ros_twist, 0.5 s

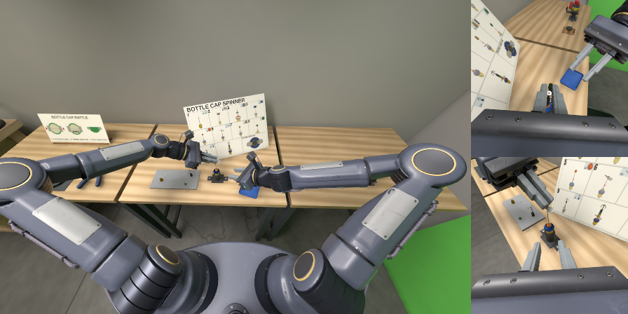R 419 19 134, 45 68 -57, 83 -55 0, 31. L 473 106 157, 19 -81 -56, -97 -23 0, 8. Base. Camera 50 2 685, 64 2 -77, 3 -100 0

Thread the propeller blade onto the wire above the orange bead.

right_twist: {linear: {x: 0.000, y: 0.000, z: 0.000}, angular: {x: 0.00, y: 0.00, z: 0.00}}
right_gripper: {position: 0.031}
left_twist: {linear: {x: 0.000, y: -0.001, z: -0.015}, angular: {x: 0.00, y: 0.00, z: 0.00}}
left_gripper: {position: 0.007}
cmd_vel: {linear: {x: 0.000, y: 0.000}, angular: {z: 0.000}}
